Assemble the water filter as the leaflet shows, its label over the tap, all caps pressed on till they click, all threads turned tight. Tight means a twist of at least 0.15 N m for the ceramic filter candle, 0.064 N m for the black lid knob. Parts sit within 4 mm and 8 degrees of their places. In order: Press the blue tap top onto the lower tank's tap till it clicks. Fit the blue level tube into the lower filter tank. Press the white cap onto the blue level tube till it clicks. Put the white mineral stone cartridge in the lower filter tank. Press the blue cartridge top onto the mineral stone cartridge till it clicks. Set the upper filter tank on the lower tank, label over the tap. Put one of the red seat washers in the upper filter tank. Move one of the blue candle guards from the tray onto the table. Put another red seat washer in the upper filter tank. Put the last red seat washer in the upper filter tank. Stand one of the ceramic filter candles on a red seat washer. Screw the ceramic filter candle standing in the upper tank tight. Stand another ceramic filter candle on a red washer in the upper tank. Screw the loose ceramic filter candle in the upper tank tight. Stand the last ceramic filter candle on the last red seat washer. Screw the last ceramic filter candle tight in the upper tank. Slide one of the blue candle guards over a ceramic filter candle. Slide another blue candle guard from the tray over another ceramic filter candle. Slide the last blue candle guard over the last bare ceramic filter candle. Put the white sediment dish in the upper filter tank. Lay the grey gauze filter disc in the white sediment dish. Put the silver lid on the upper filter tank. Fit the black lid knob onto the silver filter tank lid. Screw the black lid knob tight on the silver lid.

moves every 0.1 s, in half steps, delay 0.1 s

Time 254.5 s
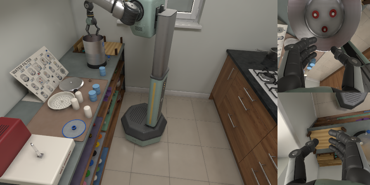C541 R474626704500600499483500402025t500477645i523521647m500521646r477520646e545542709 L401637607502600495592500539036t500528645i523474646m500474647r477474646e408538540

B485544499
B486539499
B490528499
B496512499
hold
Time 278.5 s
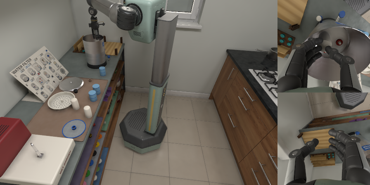C541 R472625682500600500482500402025t500477645i523521647m500521646r477520646e543542687 L402653631499600500524501403007t500512645i523490646m500488646r477489646e424559561

L502510496500616500500m500501500
L502510496500616500500i500498501
L500510496498618500500e510492507
L500510496500614500500t500501501e506504508
L500510496500614498500e502508504
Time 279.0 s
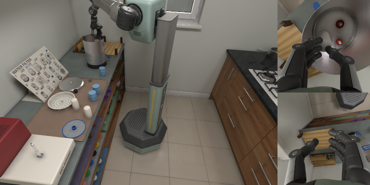C541 R472625682500600500482500402025t500477645i523521647m500521646r477520646e543542686 L402653630499600500426499433007t500513645i523488647m500488646r477489646e426553562

L500510498500612498500e502510504
L500510498500612500500m500501501e502508504
L502510498500612500500e502512506
L500510498500612500500e504510508
L500510496500614500500e504510508
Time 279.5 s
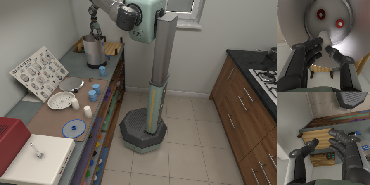C541 R472624682500600500482500402025t500477645i523521647m500521646r477520646e543542686 L402653630500600500405500531009t500514646i523488647m500488647r477489646e426553562

L500510496500614500500e502508504
L500510496500612500500e502508504
L498510496500612500500e502508504
L498510498500614500500t500499499e502508504
L498510498500610500500m500502500e502510504
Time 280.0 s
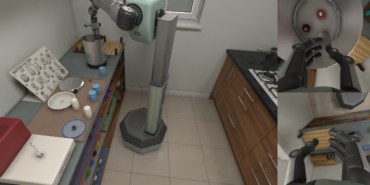C541 R472624682500600500482500402025t500477645i523521647m500521646r477520646e543542687 L402653630500600500480500598009t500514646i523488647m500487647r477489646e426552562

L498510498500610500500m500503500e500514504
L500510500500614500500e502508504
L500510500502612500500e502504504
L502510500502614498500e500508502
L502510500500600498500e500510502
